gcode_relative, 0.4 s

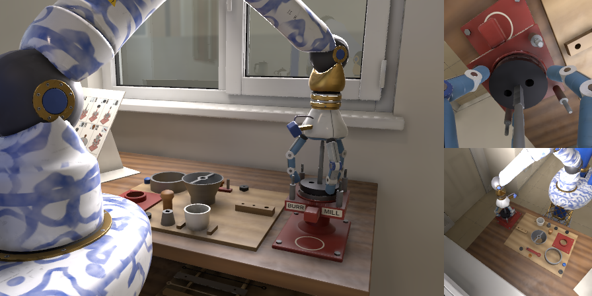R 503 -270 116, 0 0 -100, 85 53 0, 82, tips 0 -49 146, 43 25 147, -43 25 146. Camera -244 -387 352, 89 41 -23, 42 -91 0

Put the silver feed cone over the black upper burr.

G91 G1 X-0.4 Y1.4 Z6.2 A0.0 B0.0 C0.0 S86.2
